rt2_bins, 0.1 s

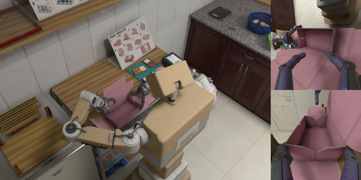R 398 -75 59, -1 93 -37, 100 2 0, 126, tips 0 -81 142, 0 81 142. L 396 117 169, 6 -55 -83, -7 83 -56, 58, tips 0 38 146, 0 -37 146. Base. Camera -455 704 1484, 48 -46 -75, -69 -73 0

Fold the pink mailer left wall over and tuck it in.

0 128 129 128 128 128 128 1 128 128 128 128 128 128 127 155 126 116 127 129 140 128 128 128 128 128 128 128 128 128
